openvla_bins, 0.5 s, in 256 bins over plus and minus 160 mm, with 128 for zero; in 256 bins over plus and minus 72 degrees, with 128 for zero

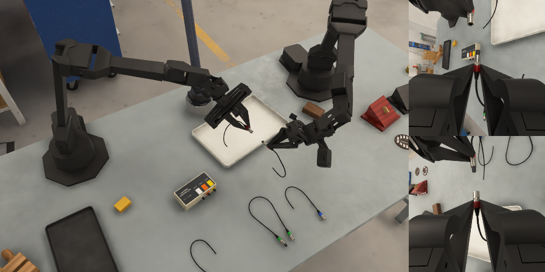R 121 -29 1012, 61 61 51, -71 70 1, 8. L 192 29 979, -80 41 44, 54 17 82, 8. Camera 938, 0 -63 -77

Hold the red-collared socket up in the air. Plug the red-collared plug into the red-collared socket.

130 130 136 128 126 128 0 121 126 131 129 127 127 0
